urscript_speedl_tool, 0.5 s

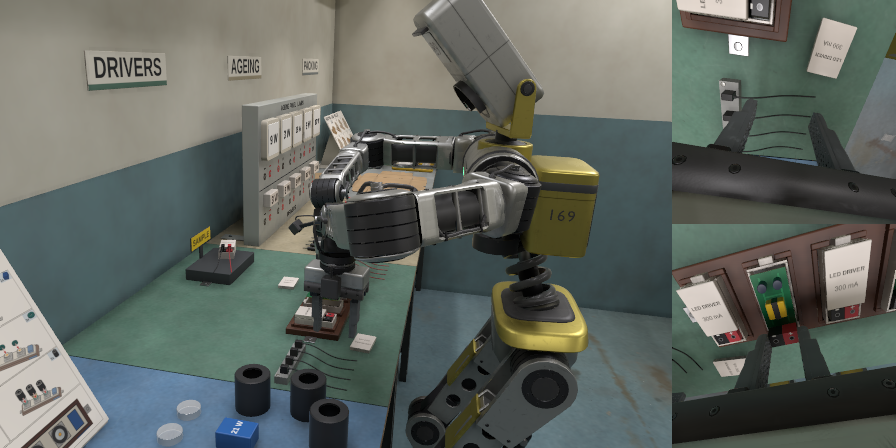R 18 472 1082, 13 99 -3, 21 0 98, 30. L 15 478 904, 0 100 0, 95 0 -31, 58. Base. Camera 545, 1 29 96, 100 -4 0

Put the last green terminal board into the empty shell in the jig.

speedl(in_tool([0.000, -0.003, 0.010, 0.00, 0.00, 0.00]), a=5) # right
rq_move(199) # right
speedl(in_tool([0.000, 0.000, 0.000, 0.00, 0.00, 0.00]), a=5) # left
rq_move(121) # left
set_base([0.000, 0.000, 0.000])
